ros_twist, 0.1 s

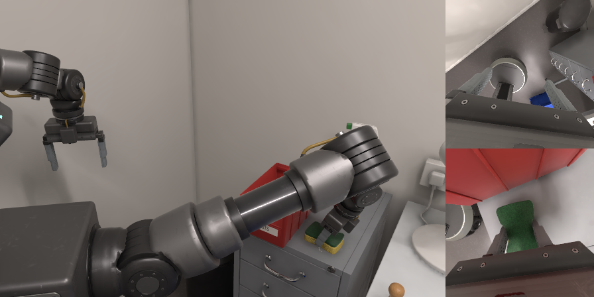R 339 -716 760, 26 22 -94, 63 -78 0, 49. L 452 -69 988, 0 0 -100, 0 -100 0, 110. Camera -370 -316 1417, 88 -13 -45, -15 -99 0

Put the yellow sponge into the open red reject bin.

right_twist: {linear: {x: -0.049, y: 0.053, z: 0.008}, angular: {x: 0.00, y: 0.00, z: 0.00}}
right_gripper: {position: 0.047}
left_twist: {linear: {x: 0.000, y: 0.000, z: 0.000}, angular: {x: 0.00, y: 0.00, z: 0.00}}
left_gripper: {position: 0.110}
